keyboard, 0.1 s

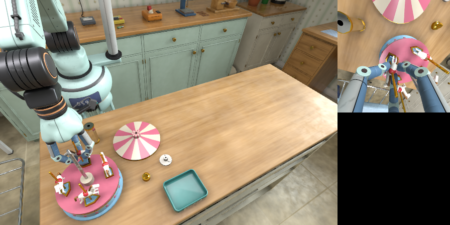R -233 438 261, 9 99 -12, 42 -15 -89, 15, tips 0 -17 147, 12 7 146, -13 8 146. Base. Camera 548, 2 71 70, 100 -3 0

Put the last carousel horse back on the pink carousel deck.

> f3 i1 x15
